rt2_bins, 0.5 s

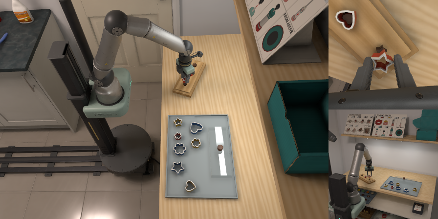R 473 40 969, 0 0 -100, 51 -86 0, 32. Camera 445 -937 2087, -6 57 -82, 100 1 -7

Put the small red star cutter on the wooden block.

0 128 129 121 128 128 128 255
